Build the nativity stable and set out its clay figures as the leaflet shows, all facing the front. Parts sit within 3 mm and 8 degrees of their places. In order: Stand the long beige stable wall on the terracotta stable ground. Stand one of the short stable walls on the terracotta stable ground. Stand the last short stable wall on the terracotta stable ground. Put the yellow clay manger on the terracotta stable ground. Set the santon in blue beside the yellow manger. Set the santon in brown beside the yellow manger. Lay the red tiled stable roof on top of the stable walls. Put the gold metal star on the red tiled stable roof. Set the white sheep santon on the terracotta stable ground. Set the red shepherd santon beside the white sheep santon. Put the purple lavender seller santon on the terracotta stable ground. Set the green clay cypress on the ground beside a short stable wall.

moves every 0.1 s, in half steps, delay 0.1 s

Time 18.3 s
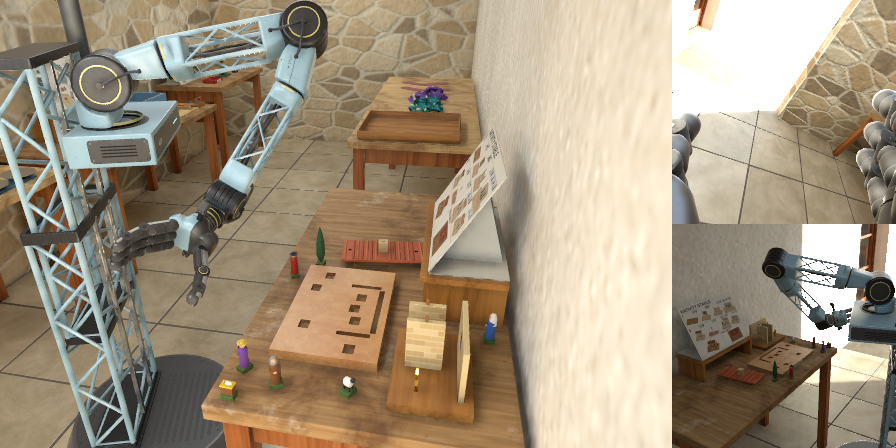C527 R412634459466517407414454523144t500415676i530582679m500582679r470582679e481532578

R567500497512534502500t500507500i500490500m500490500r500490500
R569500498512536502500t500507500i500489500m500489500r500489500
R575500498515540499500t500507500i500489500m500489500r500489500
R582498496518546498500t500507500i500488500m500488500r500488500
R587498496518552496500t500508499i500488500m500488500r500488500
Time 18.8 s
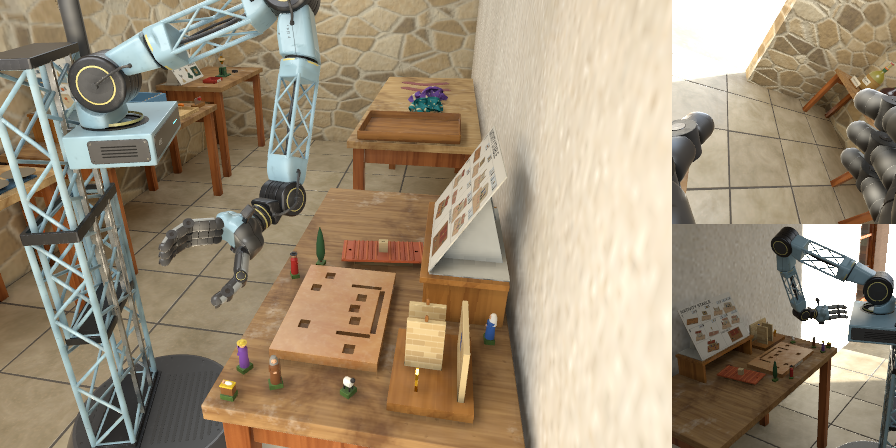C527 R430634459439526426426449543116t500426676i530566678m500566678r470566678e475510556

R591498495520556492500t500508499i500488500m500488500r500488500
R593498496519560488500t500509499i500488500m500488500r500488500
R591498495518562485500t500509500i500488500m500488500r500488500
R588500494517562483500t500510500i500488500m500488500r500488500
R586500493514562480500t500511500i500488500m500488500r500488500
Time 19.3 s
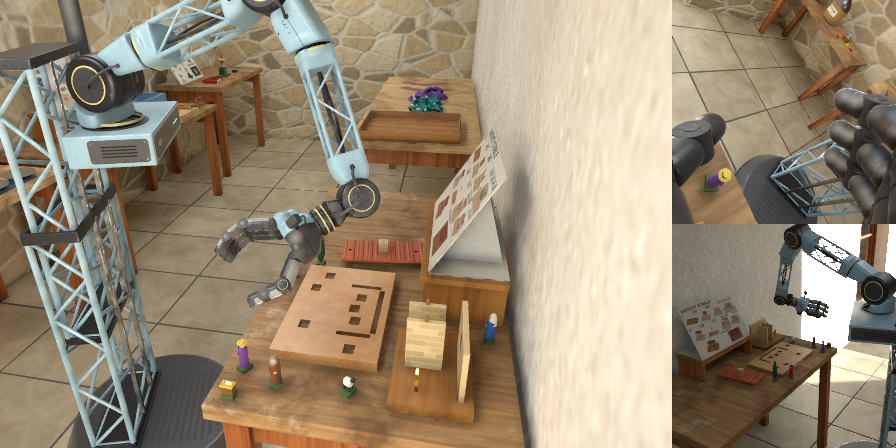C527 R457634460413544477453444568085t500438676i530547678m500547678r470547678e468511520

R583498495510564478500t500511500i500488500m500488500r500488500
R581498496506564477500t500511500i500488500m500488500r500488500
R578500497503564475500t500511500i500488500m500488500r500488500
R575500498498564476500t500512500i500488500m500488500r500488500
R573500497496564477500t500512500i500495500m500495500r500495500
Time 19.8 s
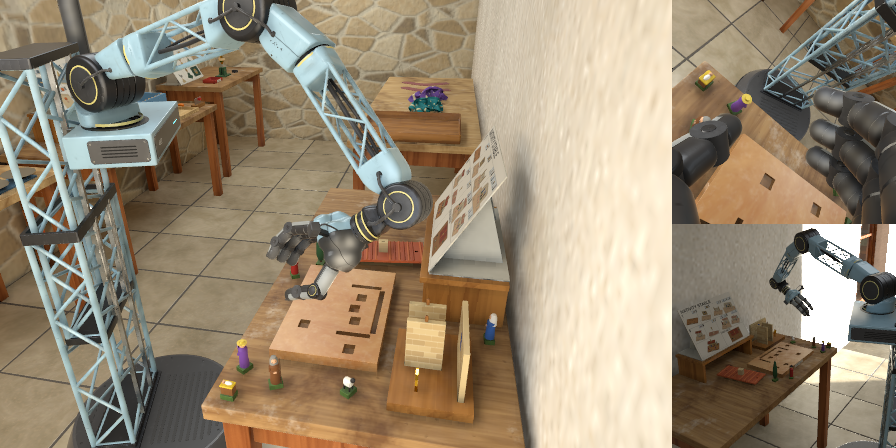C527 R481634460427563527485446583053t500453676i530529678m500529678r470529678e462520499

R573500499493564478500t500512500i500495500m500495500r500495500e474504456
R573500499491564478500t500512500e476490468
R574500502486564480500t500512500
R571500503484566481500t500502500i500498500m500498500r500498500
R573500506480566484500t500510497i500494498m500494498r500494498
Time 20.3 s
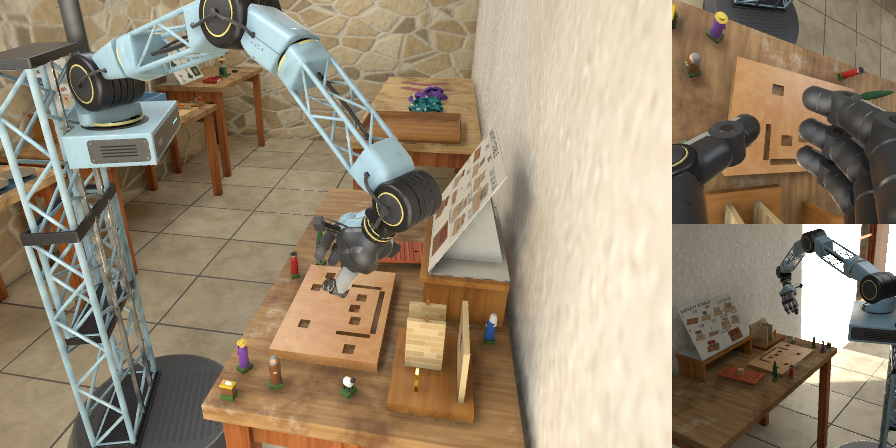C527 R500633460461576551520453586032t500468676i530523678m500523678r470523678e457519492

R573500506480564486500t500502500i500501500m500501500r500501500
R574504506478564490500t500504500i500501500m500501500r500501500
R573508506477564494500t500502500i500500501m500500501r500500501
R574510508475564497500t500510497i500494499m500494499r500494499e513464552
R575516511475564499500t500501500i500501500m500501500r500501500e523474564
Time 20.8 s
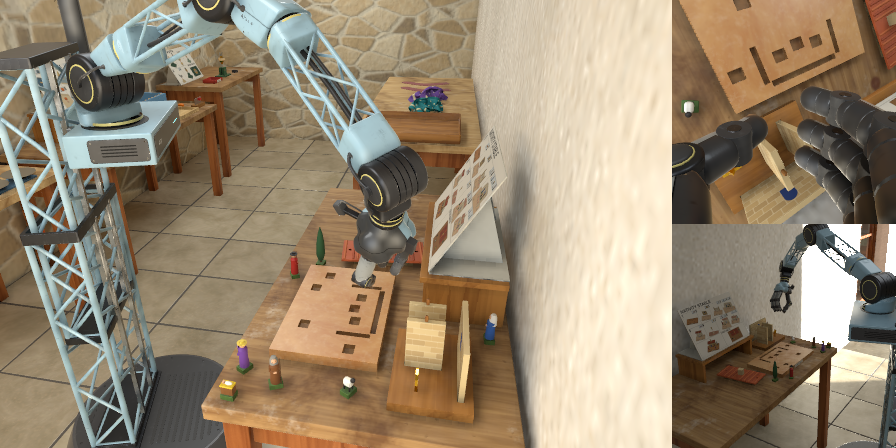C527 R524634461502590544566465567024t500474675i530522678m500522678r470522678e456506499

R577520511474562501500t500499501
R578524510475562505500
R580526508476564508500
R581530511477564511500
R579534510480560514500
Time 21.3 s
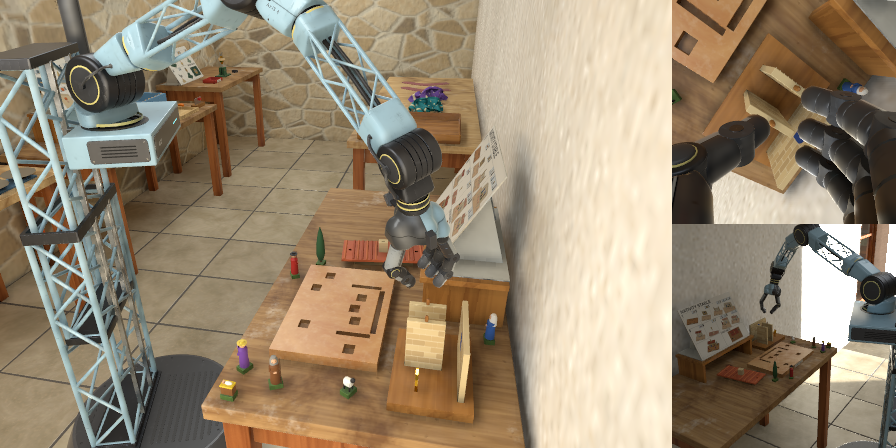C527 R547639463516597518595480525024t500475675i530523678m500523678r470523678e467510518

R578536508482556515500
R570540507484550513500
R561544508488542510500
R543544505493528508500
R523542502
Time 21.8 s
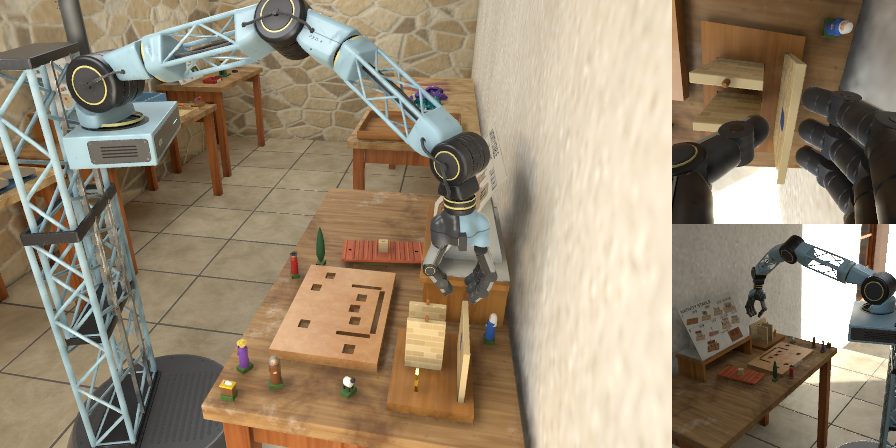C527 R565647464509600501598491485025t500475676i530523678m500523678r470523678e477529529

R506528500e507530503
hold
hold
hold
R500502500
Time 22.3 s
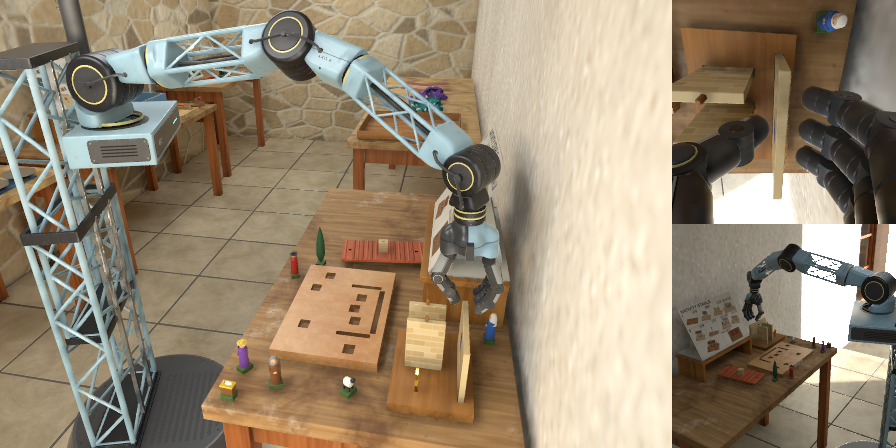C527 R568653464507600499598493480025t500475676i530523678m500523678r470523678e479537529

hold
R499502497
R499510487
R497524480500502500500
R497540484
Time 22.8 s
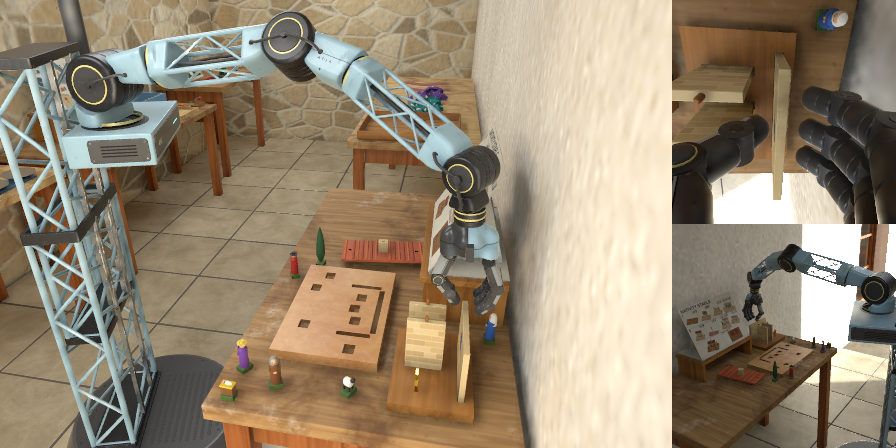C527 R568655463507600499598493480025t500475676i530523678m500523678r470523678e479540527

R499544491
R499540497
R500530500
R500520500
R498514499
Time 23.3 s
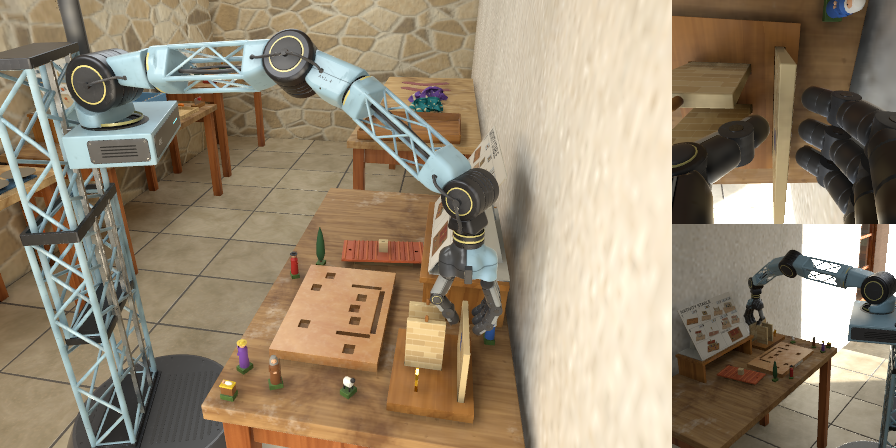C527 R567664461507600499598493479025t500475676i530523678m500523678r470523678e479546525

hold
hold
Rt500501500
Rt500504500i500496500m500496500r500496500
hold
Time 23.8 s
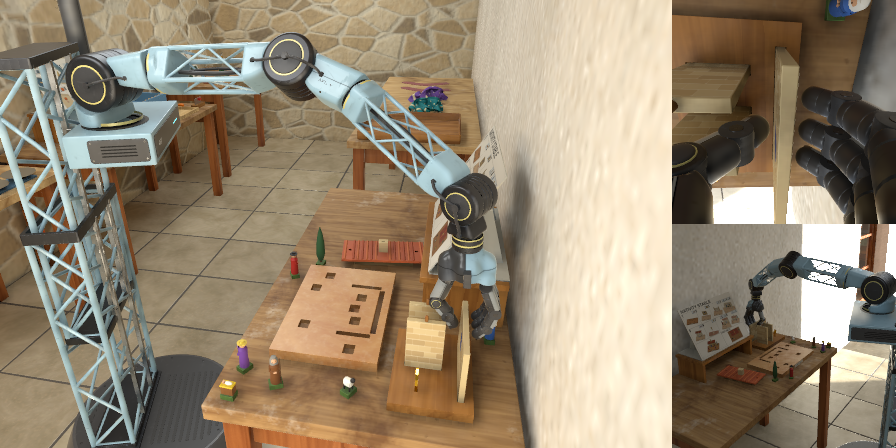C527 R567666461507600499598493479024t500476676i530523678m500523678r470523678e479547525

Rt500504500i500496500m500496500r500496500
Rt500504500i500495500m500496500r500496500
Rt500504500m500496500r500496500
Rt500504500i500496500m500496500r500496500
Rt500504500i500495500m500495500r500495500
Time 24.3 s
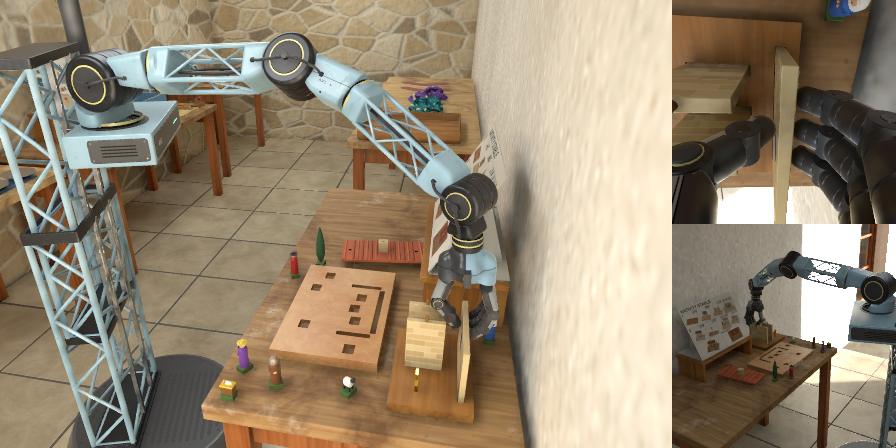C527 R567666461507600499598493479013t500481676i530517678m500517678r470517678e479547525

Rt500504500m500495500
Rt500499500i500500501m500495500r500495500
Rt500507498i500497499m500498499r500497499
Rt500516493i500493497m500494497r500494497
Rt500524488i500488494m500490495r500490495
Ri500489495m500489495
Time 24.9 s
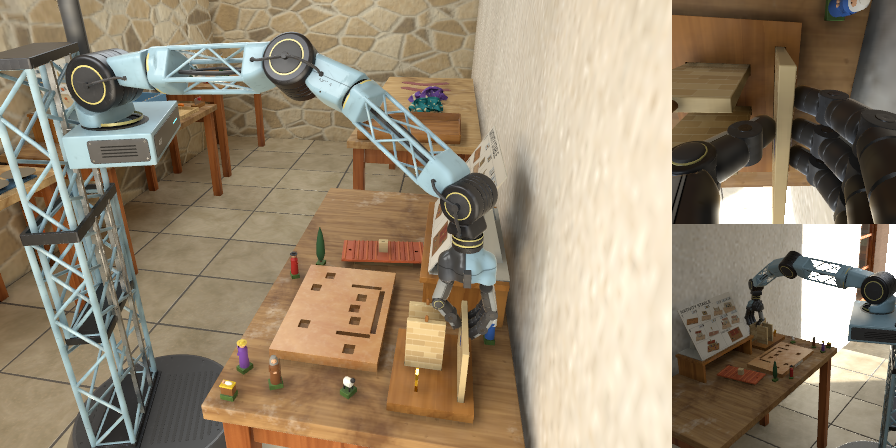C527 R567666461507600499598493479008t500483676i530514678m500514678r470514678e479547525

Rt500523489i500488495m500488495r500488495
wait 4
R499498502
hold
hold
R500498500
hold
R500496500
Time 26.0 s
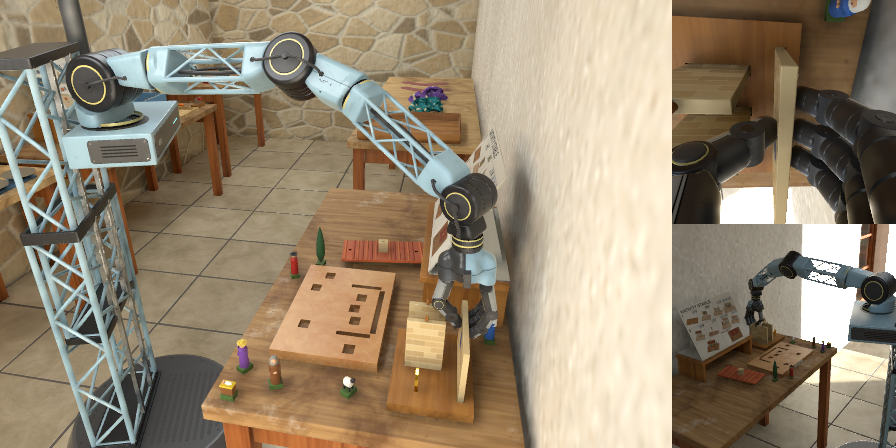C527 R567666461507600499598493479006t500484675i530513678m500514678r470514678e479547525

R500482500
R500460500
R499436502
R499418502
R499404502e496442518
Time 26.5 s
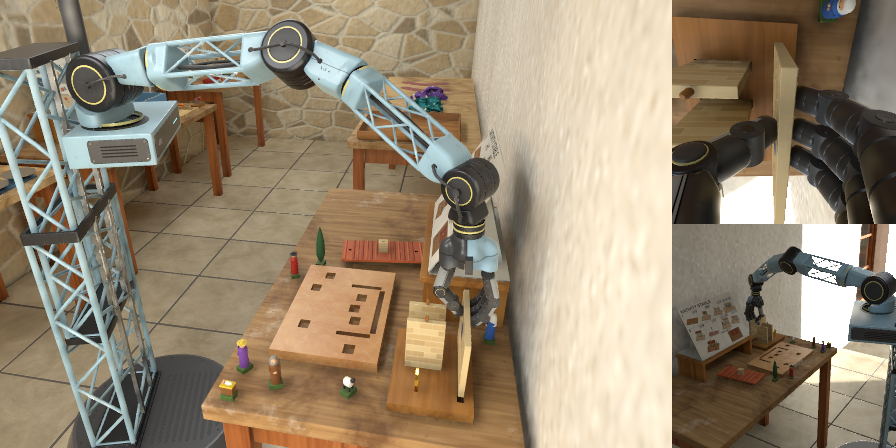C527 R567656461508600499597492479006t500484675i530513678m500514678r470514678e479541526

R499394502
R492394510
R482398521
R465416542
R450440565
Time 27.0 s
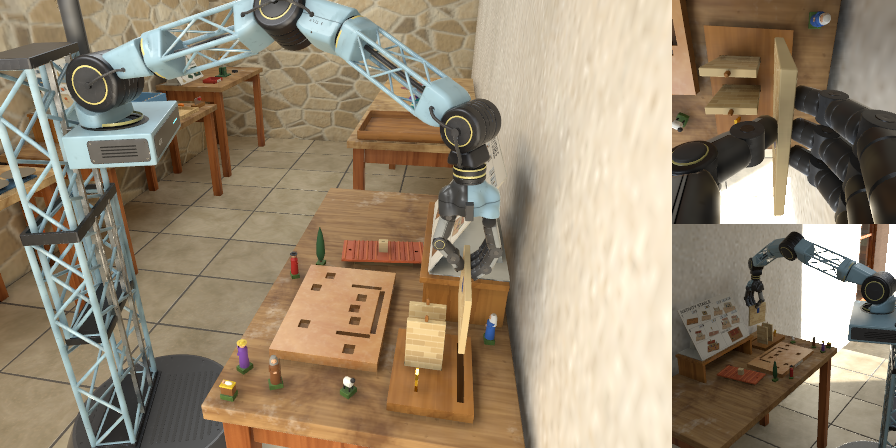C527 R565629464508600499597492479006t500484675i530513678m500514678r470514678e476521532

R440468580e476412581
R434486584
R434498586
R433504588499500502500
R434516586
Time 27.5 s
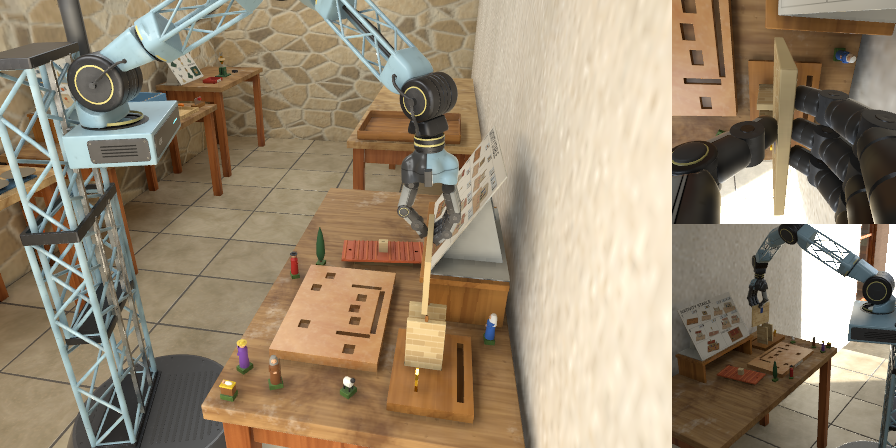C527 R548623486508600499597492479006t500484675i530513678m500514678r470514678e468497551

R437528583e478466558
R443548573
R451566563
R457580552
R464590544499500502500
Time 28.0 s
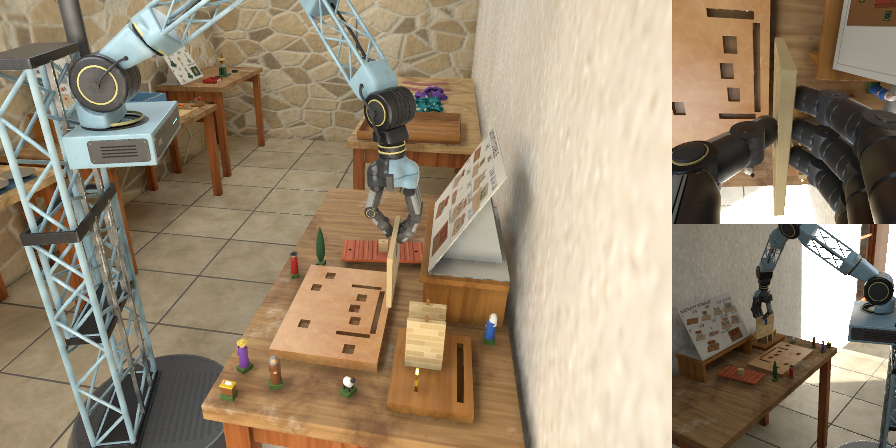C527 R533636506508600498597492479006t500484675i530513678m500514678r470514678e463489563

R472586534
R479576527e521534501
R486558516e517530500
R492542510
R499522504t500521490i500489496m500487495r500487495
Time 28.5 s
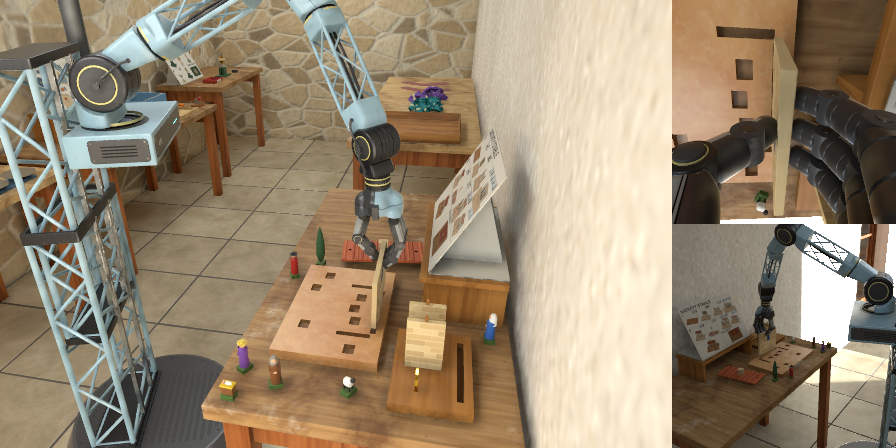C527 R527657514507600498598493479006t500484675i530513678m500514678r470514678e469498564

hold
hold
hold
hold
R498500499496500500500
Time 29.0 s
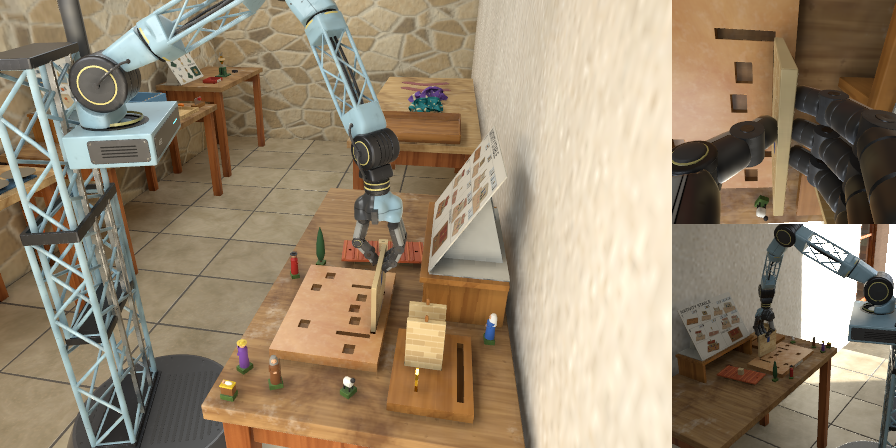C527 R527658514507600498597492479006t500484675i530514678m500514678r470514678e469499563

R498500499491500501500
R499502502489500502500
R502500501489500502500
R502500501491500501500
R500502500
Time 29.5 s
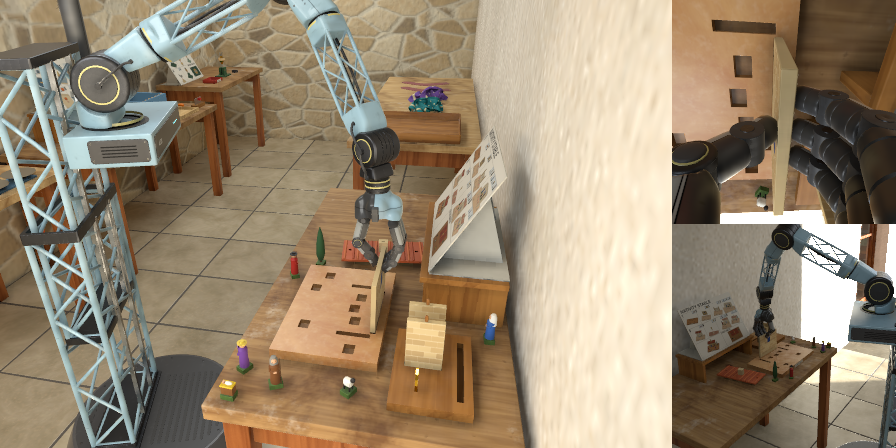C527 R527659513506599490598492480006t500484675i530514678m500514678r470514678e470501571

R497506501
R498508499
R500510500
R500510500
R500510500
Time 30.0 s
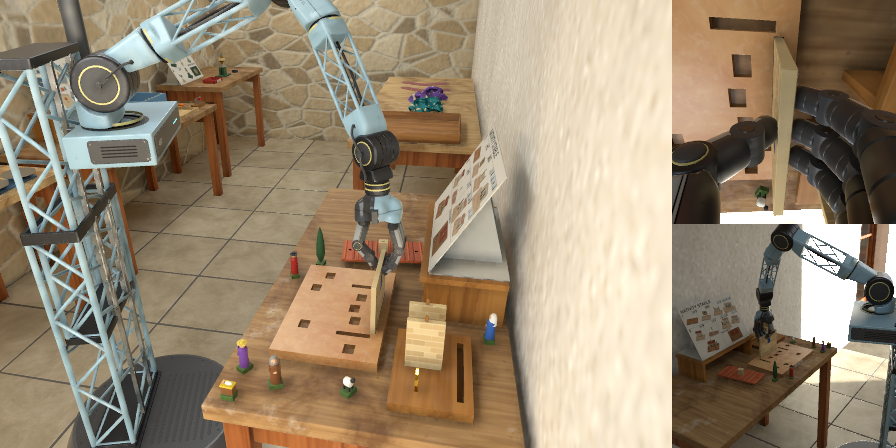C527 R527661514506599489598492480006t500484675i530514678m500514678r470514678e471503571

R500510500
R500508500
R500498500
hold
hold
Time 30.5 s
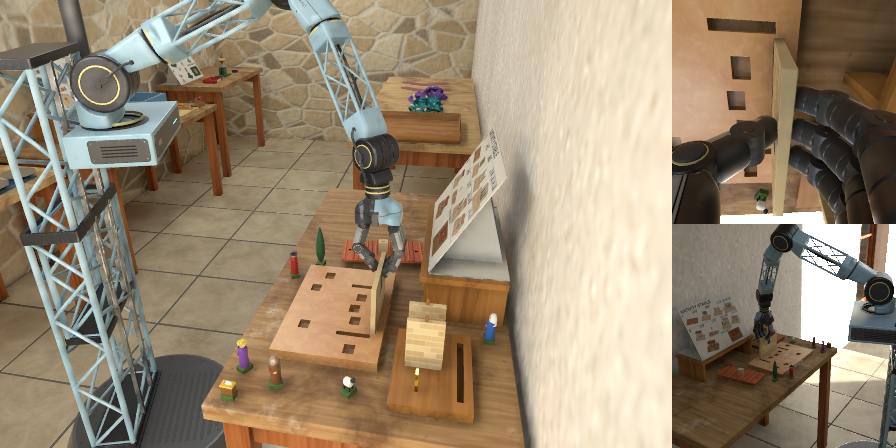C527 R527663514506599489598492480006t500484675i530514678m500514678r470514678e471504571

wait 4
R498500499
hold
R499502497
R499506497
R499510497
R498498499
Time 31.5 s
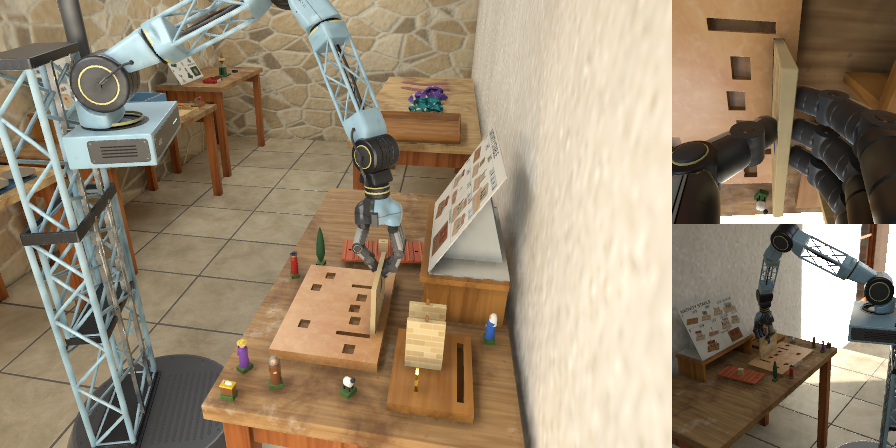C527 R527663514506599489598492480006t500484675i530514678m500514678r470514678e471504571

hold
hold
hold
R501500498
hold
R499498497
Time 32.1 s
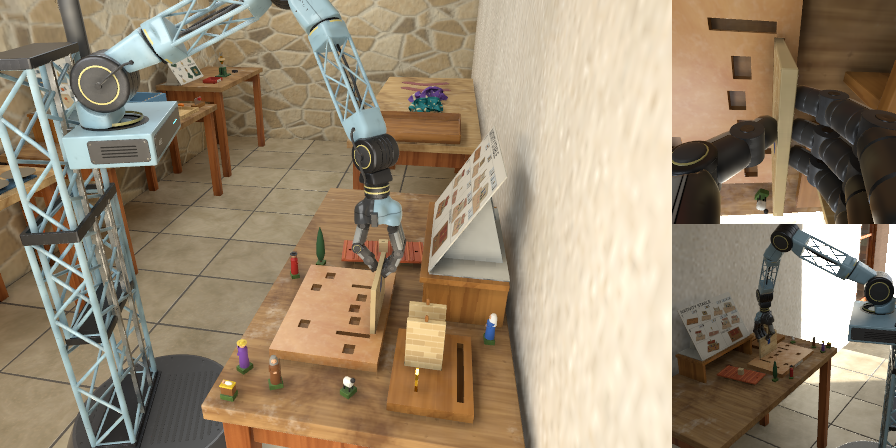C527 R527663514506599489598492480006t500484675i530514678m500514678r470514678e471503571

R499496497
R501496498
hold
R500502500i500489496m500486494r500486494
R500506500
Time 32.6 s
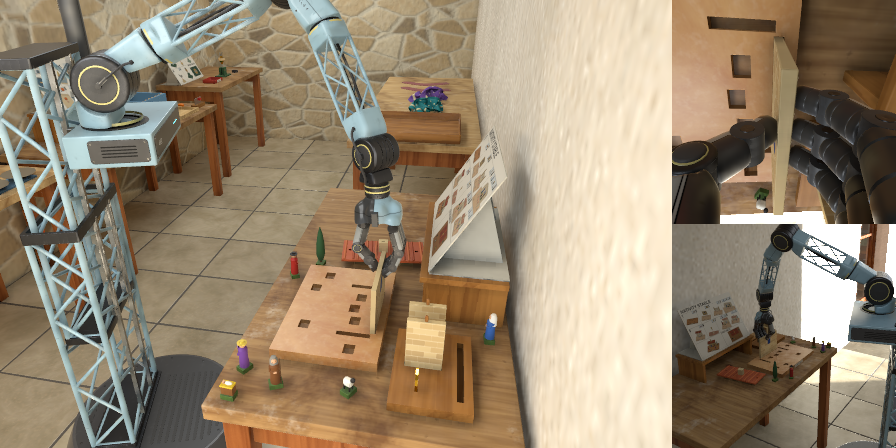C527 R527662513506599490598492480006t500484675i530514678m500514678r470514678e471503570

R498510499500500500500
R498498499
R499496497
hold
hold
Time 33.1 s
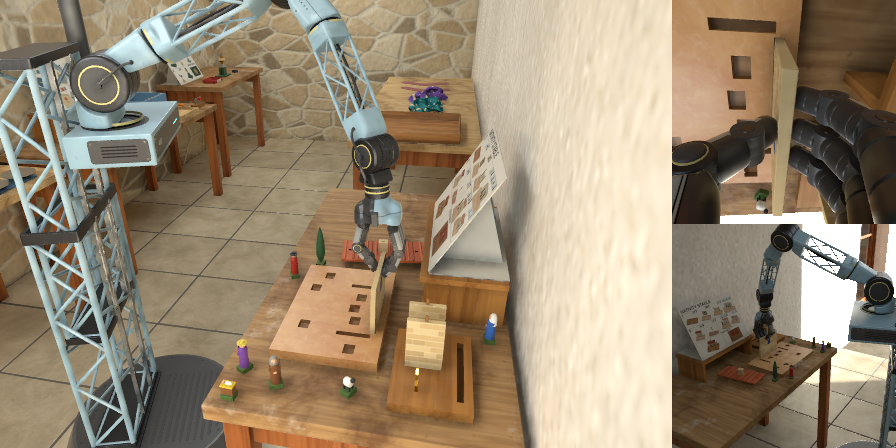C527 R527663513506599490598492480006t500484675i530514678m500513678r470513678e471503570

hold
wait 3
R498500499498498499500
R497504501
R500506500
R501508498
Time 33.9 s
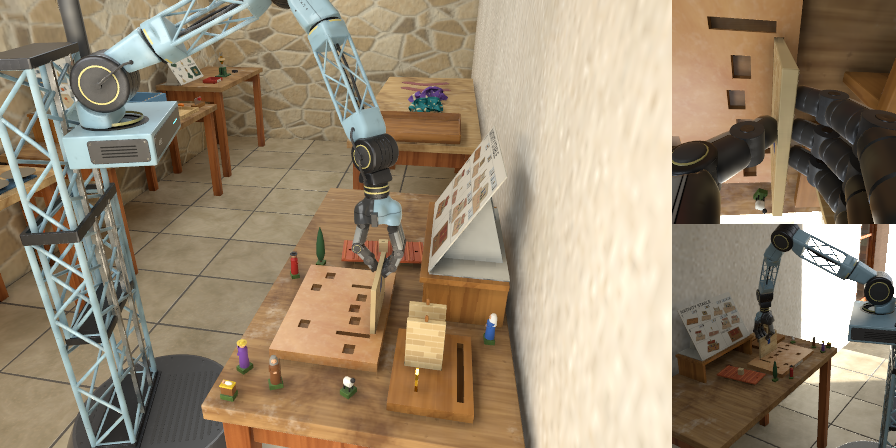C527 R526663514507599489598491481006t500484675i530514678m500513678r470513678e471503570

R498500499
hold
hold
R501500498
hold
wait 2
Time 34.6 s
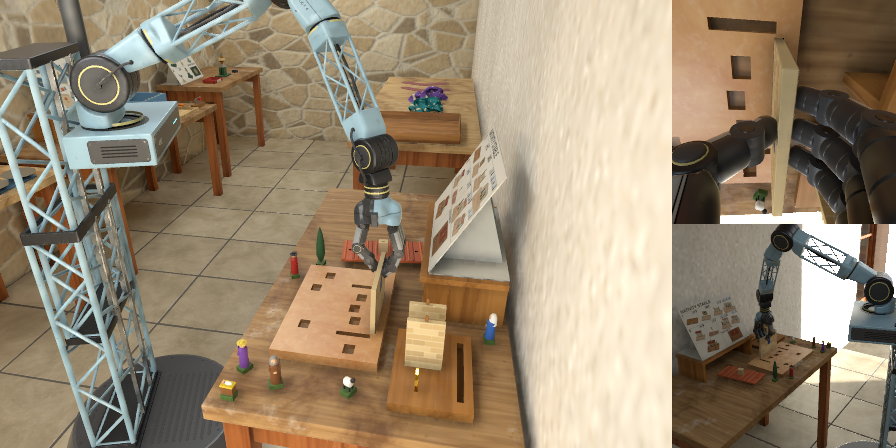C527 R527663514506599489598492481006t500484675i530514678m500514678r470513678e471503570

R498496499
R498494499501500498500
R500498500
R500502500
R500506500
R500508500
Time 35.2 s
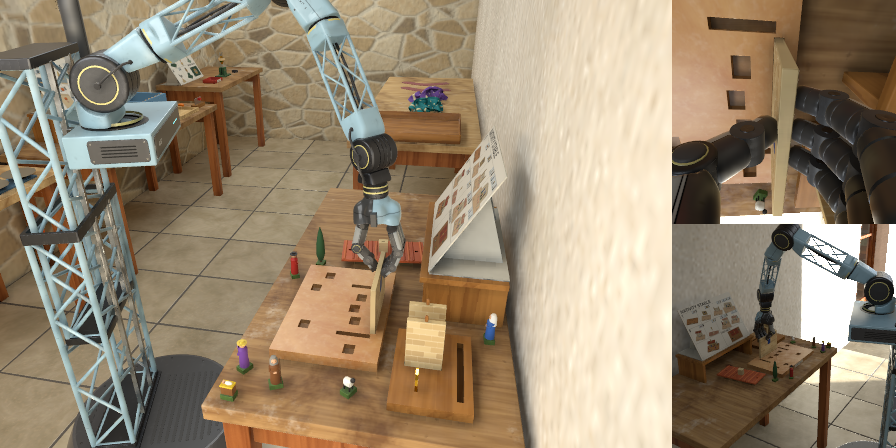C527 R526663514507599490598491480006t500484675i530514678m500514678r470513678e471502569

R501510498
R500498500
hold
hold
hold
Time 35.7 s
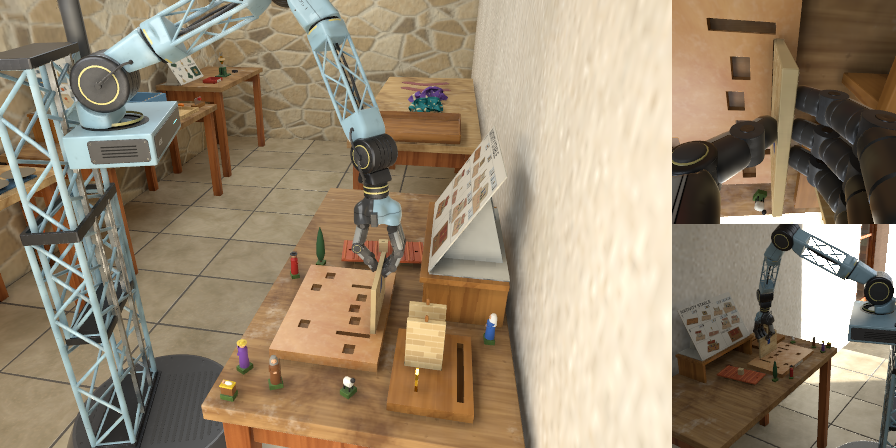C527 R527663514507599490598491481006t500484675i530514678m500514678r470513677e471502569

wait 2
Rt500511496i500494498m500493497r500493497
Rt500499500i500499500m500499500r500499500
Ri500501500m500501500r500501500
hold
Rt500500499i500501500m500501500r500501500
Ri500501500m500501500r500501500
Rt500496500i500505500m500505500r500505500
Rt500494501i500506500m500506500r500506500
Ri500504500m500505500r500505500
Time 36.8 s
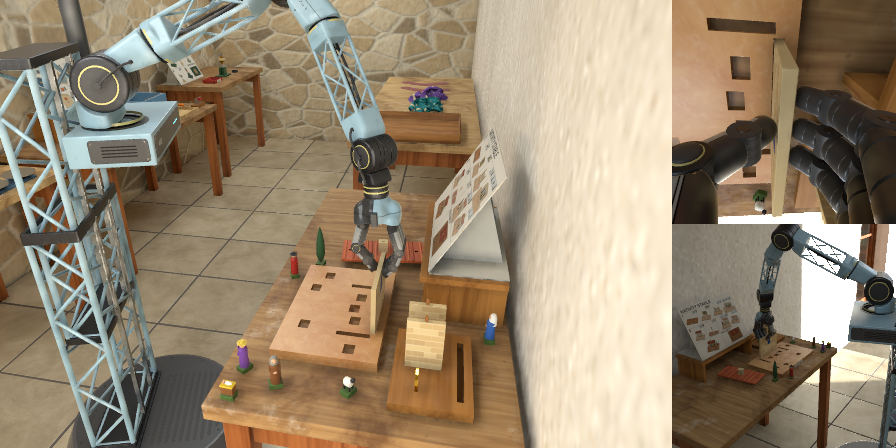C527 R527663514507599489598491481012t500481675i530517678m500516678r470516678e471502569

Rt500497501m500502500
Rt500499500
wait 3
R500496500
R501488498
R500472494
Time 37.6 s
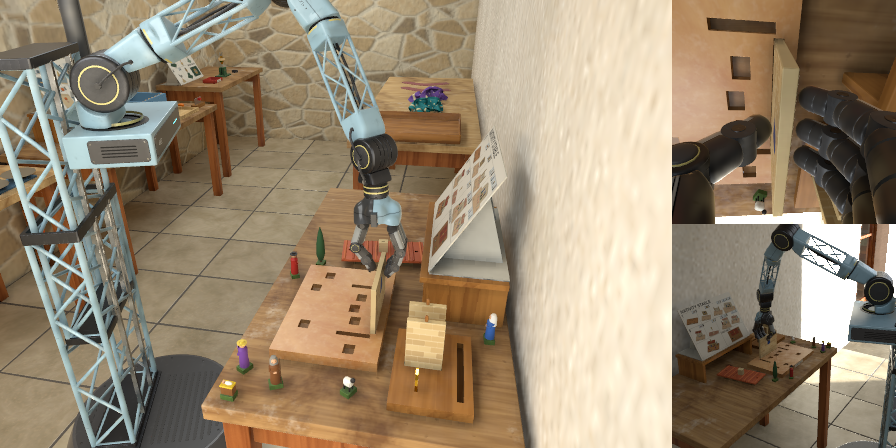C527 R527662514507599489598491481021t500477676i530521678m500521678r470521678e471502569

R502456488500502500500
R507448475503516499500t500498500i500502500m500502500r500502500
R515448454507538498500
R521456437512554496500
R523468427513562494500e510514467
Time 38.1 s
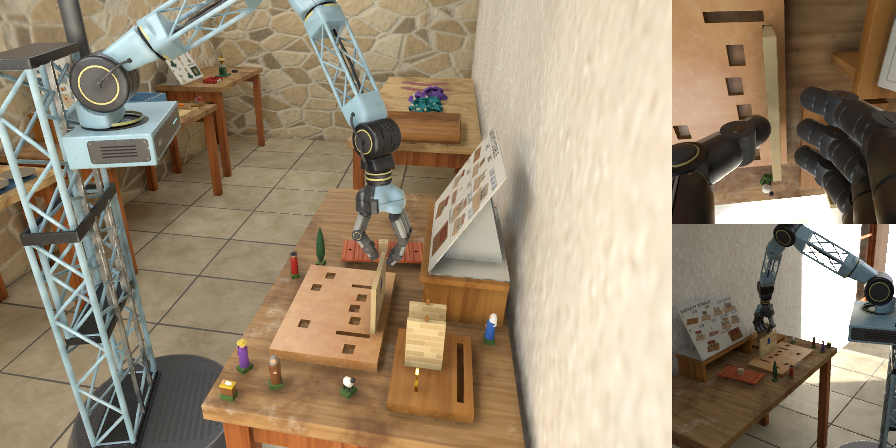C527 R528651508507599491594490467023t500476676i530522678m500522678r470522678e468497569

R522478425514562492500e513520464
R522484429512562492500e512520462
R522486429509562488500e509518463
R519490430507562488500
R519490430507564488500
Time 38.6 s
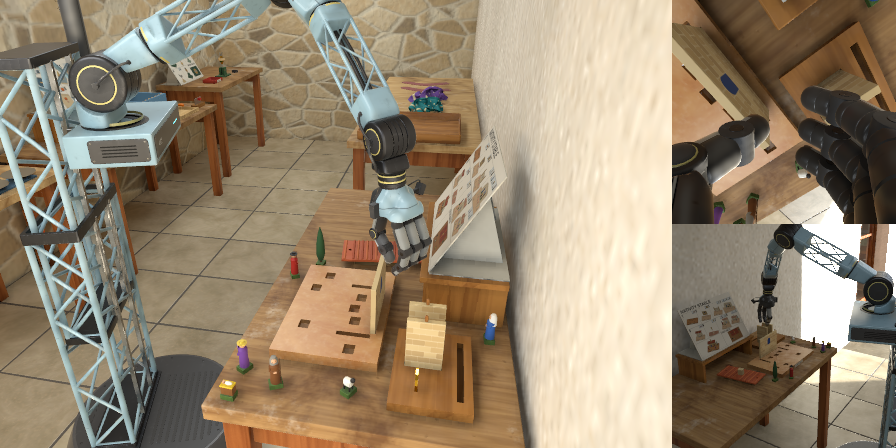C527 R534645489511599497559491420024t500475676i530523679m500523678r470523678e471502559

R521492431506564485500
R521496427504562484500
R523500425501562485500
R523510427499556487500e516540487
R521524437498546489500e518546487
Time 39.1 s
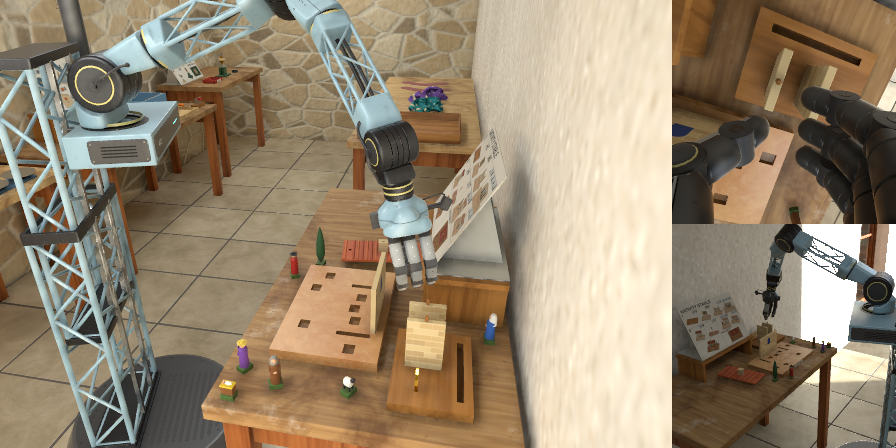C527 R541644467521597491496492400024t500475676i530523679m500523678r470523678e475511551

R515532454499532491500e516542487
R507534475498514495500
R502528490
R501514498
hold
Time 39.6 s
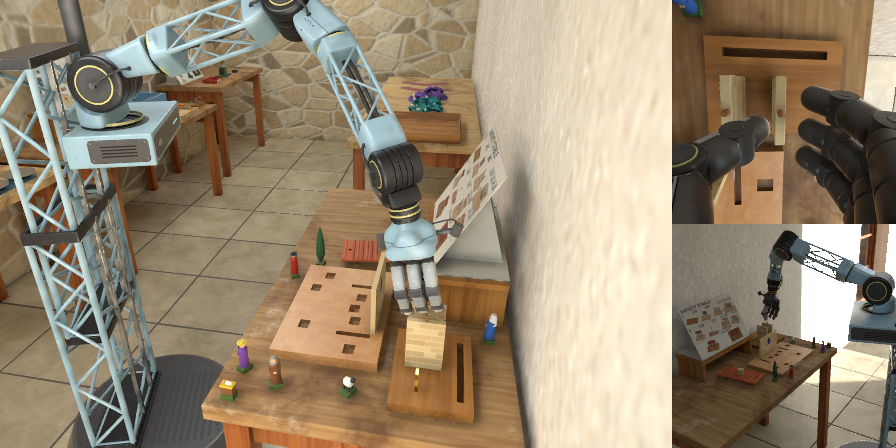C527 R544651458523596486477492403024t500475676i530523679m500523678r470523678e478519548

hold
R501512503
R504528501503500499500
R504542500
R503546499
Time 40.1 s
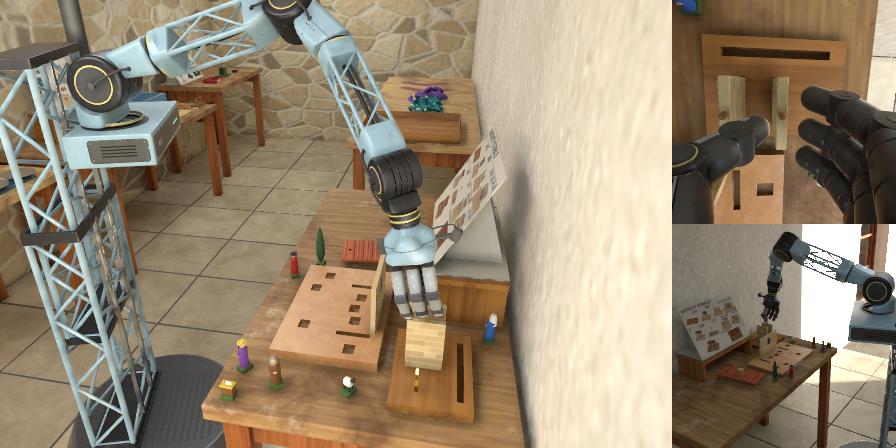C527 R545655458524596487477492403025t500475676i530523679m500523678r470523678e478522546

R499542502
R498532499
R498522499
R500516500
R501508503
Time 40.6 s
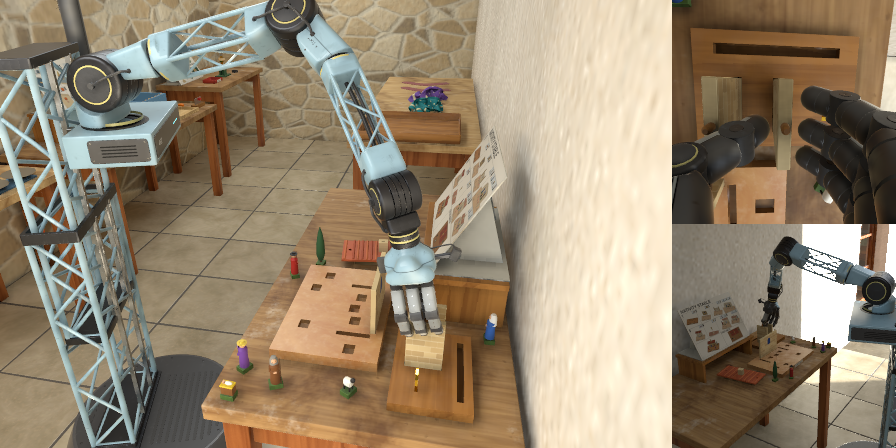C527 R545664458524596487477493403025t500475676i530523679m500523678r470523678e480527543

hold
hold
Rt500502500i500497500m500498500r500498500
Rt500505500i500494500m500495500r500495500
Rm500495500
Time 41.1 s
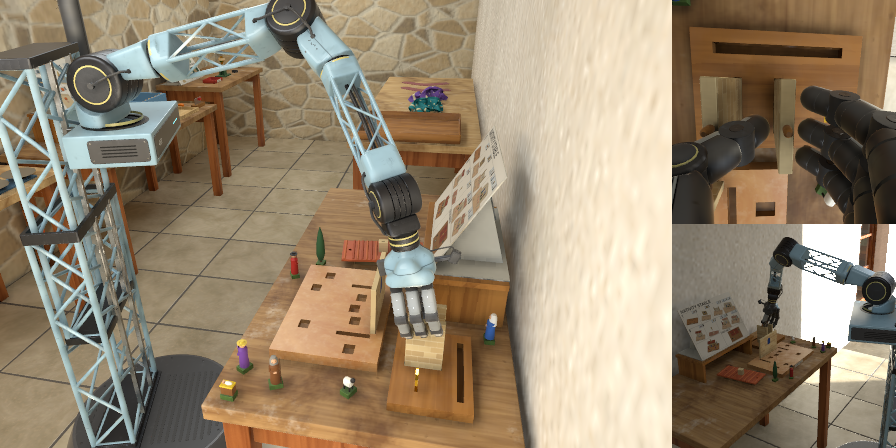C527 R545665458524596487477493403022t500476676i530520679m500521678r470521678e480527543

Rt500505500i500494500m500495500r500495500
Rt500505500i500494500m500495500r500495500
Rt500505500i500494499m500495500r500495500
Rt500505500i500494499m500495500r500495500
Rt500499500i500499499m500494500r500498500
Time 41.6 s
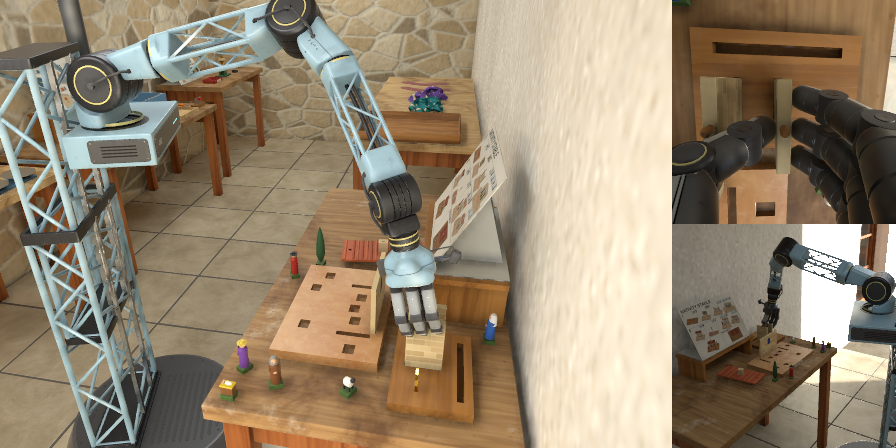C527 R545665458524596487477493403010t500482676i530514679m500515678r470515678e480527543

Rt500504498i500497499m500498499r500498499
Rt500513494i500493497m500494497r500493497
Rt500523489i500489495m500491495r500489495
Rt500524489i500488495m500489495r500488495
Ri500488495m500489495
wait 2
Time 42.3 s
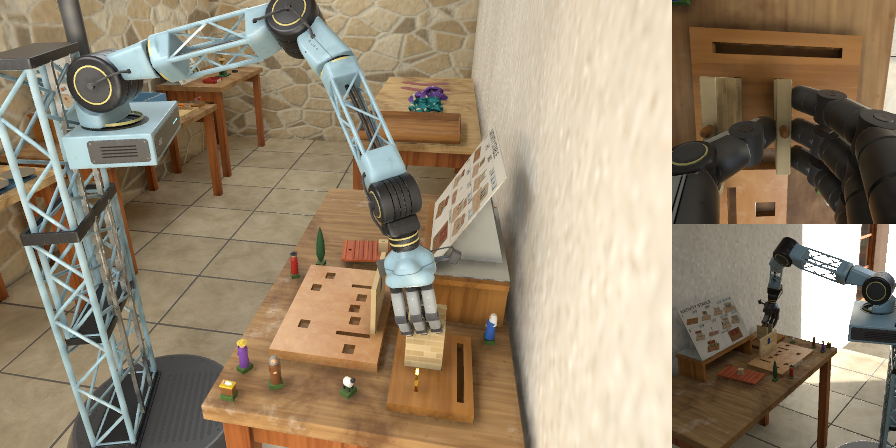C527 R545665458524596487477493403006t500483675i530512678m500513678r470514678e480527543

R500478500
R500454500e496478516
R498430499
R499418502
R501402498
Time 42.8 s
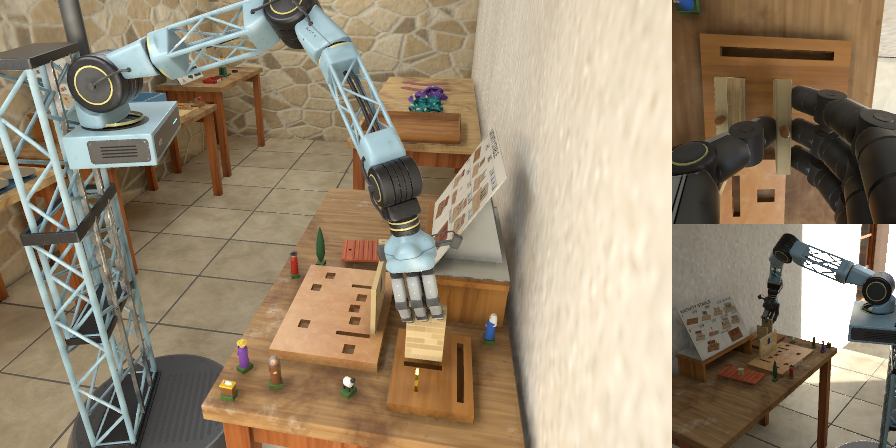C527 R545654458524596487477493403006t500483675i530512678m500513678r470514678e478522546

R499394502
R497390509e479442533
R490396522
R478416547
R467436571
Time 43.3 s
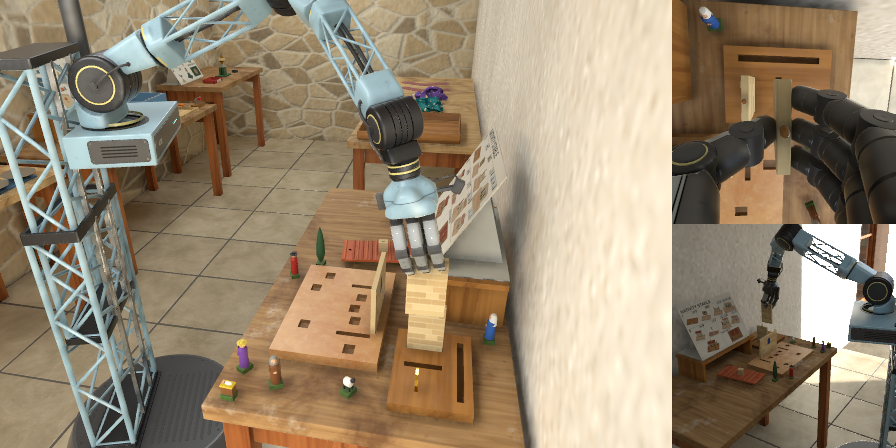C527 R542625463524596487477493403006t500483675i530512678m500513678r470514678e471501556

R460464592499500502500
R455486598e466452579
R452498600
R452500600
R454500602
